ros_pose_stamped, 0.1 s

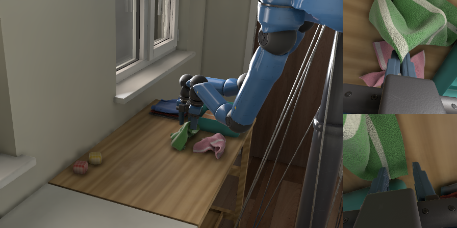R 566 -281 34, -4 1 -100, 99 -16 -4, 44. L 457 -111 114, 10 -17 -98, 18 -97 18, 7. Base. Camera -154 1469 875, 39 -84 -39, -90 -43 4
right_pose: {position: {x: 0.5665, y: -0.2809, z: 0.0343}, orientation: {x: -0.762, y: -0.647, z: 0.014, w: 0.016}}
right_gripper: {position: 0.0438}
left_pose: {position: {x: 0.4572, y: -0.1115, z: 0.1140}, orientation: {x: 0.991, y: 0.094, z: 0.044, w: 0.089}}
left_gripper: {position: 0.0067}
base: {forward: 0.0000, left: 0.0000, turn_left: 0.000}

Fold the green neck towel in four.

right_pose: {position: {x: 0.5656, y: -0.2803, z: 0.0266}, orientation: {x: -0.772, y: -0.635, z: 0.015, w: 0.017}}
left_pose: {position: {x: 0.4572, y: -0.1114, z: 0.1139}, orientation: {x: 0.991, y: 0.095, z: 0.044, w: 0.089}}
left_gripper: {position: 0.0040}
base: {forward: 0.0000, left: 0.0002, turn_left: 0.000}
